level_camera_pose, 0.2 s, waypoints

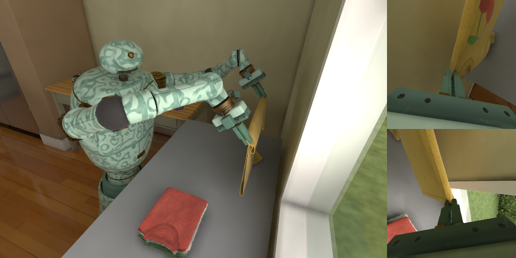R 177 406 582, 60 76 -26, 70 -65 -29, 4. L 326 407 943, 59 76 -26, -70 65 30, 4. Base. Camera 710, 0 53 85, 100 0 0
R544601396560576474570435471004 L581602486559576474430565530004 B500500500

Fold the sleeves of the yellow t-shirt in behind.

R541606397558577475571437470003 L578606487557578476428562532000
